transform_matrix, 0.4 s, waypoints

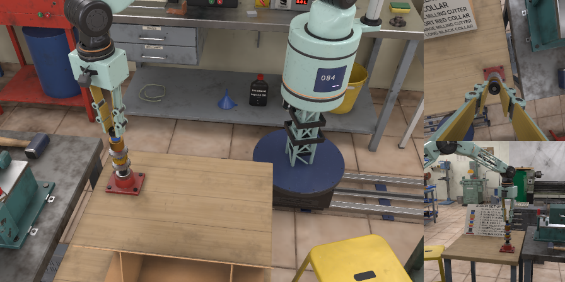R 524 -855 252, 0 0 -100, -58 -81 0, 31. Base. Camera 1429 -724 994, -73 13 -68, 17 99 0
matrix: 0.814 -0.581 -0.001 0.524 -0.581 -0.814 0.000 -0.855 -0.001 0.000 -1.000 0.252; gripper: 0.031
base: 0.000 0.000 0.000

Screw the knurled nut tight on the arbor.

matrix: 0.674 -0.739 -0.001 0.524 -0.739 -0.674 0.001 -0.855 -0.001 0.000 -1.000 0.252; gripper: 0.044
